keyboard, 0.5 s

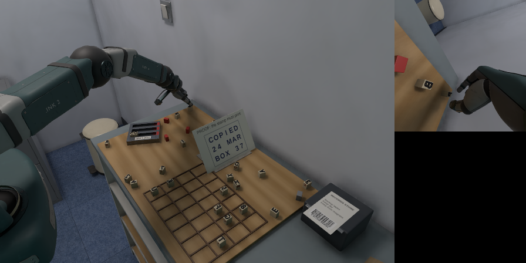R -75 594 1057, 58 80 14, -31 5 95, 15, tips 15 26 125, 15 68 126, 7 44 74. Base. Camera 655, -4 58 81, 100 6 0

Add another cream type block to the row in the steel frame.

> d2 f2 w1 x1
